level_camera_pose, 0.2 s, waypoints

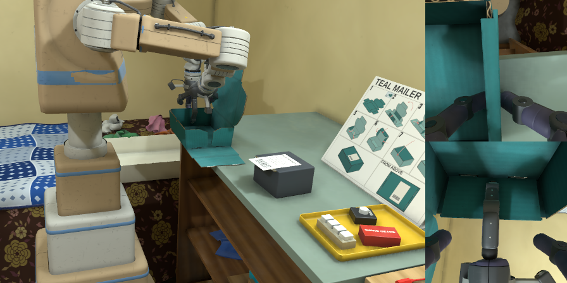R -40 405 1516, -26 58 77, -95 0 -31, 82, tips 0 -53 146, 0 46 147. L -51 486 1571, 0 100 0, -31 0 95, 5, tips 0 10 143, 0 -11 145. Base. Camera 1336, 2 34 94, 100 -5 0
R490601629474558577405500469082t500500500i500500500 L487621643500600500469500595005t500500500i500500500 B500500500

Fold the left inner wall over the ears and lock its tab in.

R488603639475558578405500469072t500508500i500497500 L487622643500600500469500595000t500494498i500506498
